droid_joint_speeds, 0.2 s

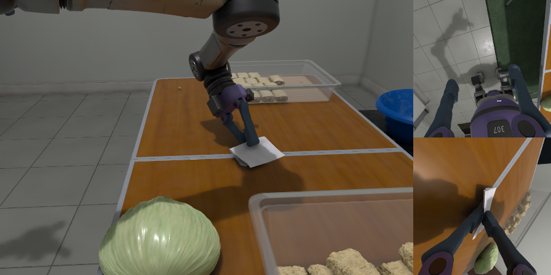R joints 66 71 -97 82 70 -105 71, 313 -608 26, -61 -40 -68, -57 -37 73, 2. L joints 98 5 -81 70 -86 102 -114, 524 -9 286, 0 0 -100, 0 -100 0, 100. Torso joints 145. Camera -367 -488 370, 90 -4 -44, -5 -100 -2

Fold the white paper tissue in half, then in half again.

[-0.01, -0.06, 0.01, -0.05, 0.01, 0.00, 0.01, 0.96, 0.00, 0.00, 0.00, -0.01, 0.00, 0.00, 0.00, 0.00, 0.000]
